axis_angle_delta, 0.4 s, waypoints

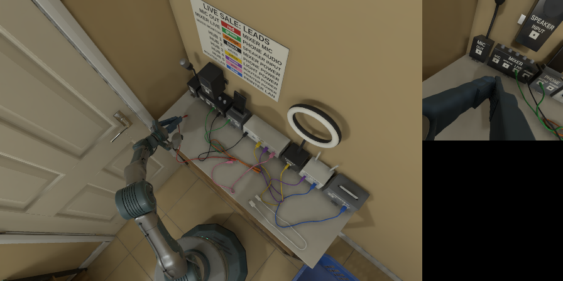R 641 375 930, 93 -17 -32, -14 -98 13, 0. Base. Camera 273 -177 2046, 27 28 -92, 45 -88 -14

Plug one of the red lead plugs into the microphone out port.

position: 0.3 0.3 -4.1; rotation: 0.04 -0.67 0.74 8.3; gripper: 0.0
base: 0.0 0.1 0.0
